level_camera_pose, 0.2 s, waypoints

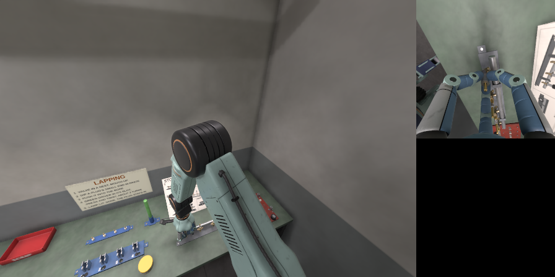R -110 730 364, 0 100 0, 35 0 94, 8, tips 0 -13 145, 11 5 144, -10 6 143. Base. Camera 800, 0 49 87, 100 0 0
R472682341500600500535500594008t500500500i500500500m500500500 B500500500

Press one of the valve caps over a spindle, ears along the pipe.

R472683341500600500535500594012t500521487i474487482m525485482
